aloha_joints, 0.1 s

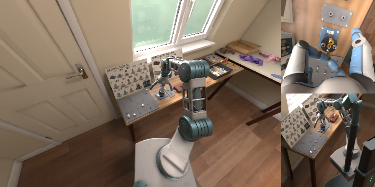R joints 40 -48 35 88 -1 60 -166, 610 -38 848, -5 0 -100, -100 9 5, 6, tips 0 -12 127, 98 0 156, 0 12 128, -98 0 155. Torso joints 529. Base. Head -1 50. Camera 17 162 1496, 64 -1 -77, -1 -100 0
[0.691, -0.844, 0.610, 1.534, -0.015, 1.045, -2.889, 0.04, 0.000, -0.012, 0.127, 0.098, 0.000, 0.156, 0.000, 0.012, 0.128, -0.098, 0.000, 0.155, 0.529, 0.000, 0.000, 0.000, -0.011, 0.874]

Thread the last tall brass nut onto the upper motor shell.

[0.692, -0.845, 0.616, 1.537, -0.015, 1.037, -2.889, 0.00, 0.000, -0.008, 0.123, 0.097, 0.000, 0.156, 0.000, 0.005, 0.121, -0.098, 0.000, 0.155, 0.529, 0.000, 0.000, 0.000, -0.011, 0.874]
